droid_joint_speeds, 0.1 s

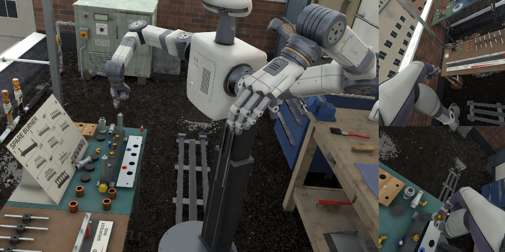R joints 71 78 -92 127 -108 104 -6, 334 -387 1058, 7 15 -99, -53 -83 -17, 4, tips 15 34 124, 15 60 125, 7 45 63, -10 43 56, -22 42 51. L joints 40 125 -14 94 125 -79 -5, 348 534 1495, 0 0 -100, -100 0 0, 96, tips 15 12 123, 21 -106 124, 4 -106 125, -13 -107 122, -28 -104 102. Torso joints 880. Base. Camera 799 984 1832, -47 -72 -52, -87 49 10

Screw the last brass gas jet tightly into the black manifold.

[0.01, 0.00, 0.00, 0.04, -0.24, -0.07, -0.74, 1.00, 0.000, 0.000, 0.000, 0.000, 0.000, 0.000, 0.000, 0.000, 0.000, 0.000, 0.000, 0.000, 0.000, 0.000, 0.000, 0.00, 0.00, 0.00, 0.00, 0.00, 0.00, 0.00, 0.00, 0.000, 0.000, 0.000, 0.000, 0.000, 0.000, 0.000, 0.000, 0.000, 0.000, 0.000, 0.000, 0.000, 0.000, 0.000, 0.000, 0.000, 0.000, 0.00]
